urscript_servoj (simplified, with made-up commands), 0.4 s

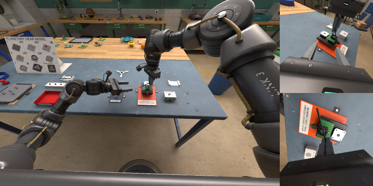R joints 115 -4 -132 69 -56 37 -135, 614 -59 96, 0 0 -100, 85 52 0, 3. L joints 40 34 -31 111 -54 -11 -117, 574 88 101, 44 -83 -34, -89 -46 0, 60. Torso joints 727. Base. Head 1 48. Camera 129 2 522, 68 2 -74, 3 -100 0
right: servoj([1.9993, -0.0737, -2.2981, 1.2125, -0.9819, 0.6485, -2.3647])
right: rq_move(247)
left: servoj([0.6981, 0.5938, -0.5375, 1.9304, -0.9463, -0.1988, -2.0338])
left: rq_move(115)
set_torso([0.727])
set_base([0.000, 0.000, 0.0000])
set_head([0.0261, 0.8294])

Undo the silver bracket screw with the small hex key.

right: servoj([2.0472, -0.0918, -2.3940, 1.2541, -0.8499, 0.7057, -2.7668])
right: rq_move(255)
left: servoj([0.6981, 0.5939, -0.5374, 1.9326, -0.9466, -0.2001, -2.0322])
set_base([0.000, 0.000, 0.0002])
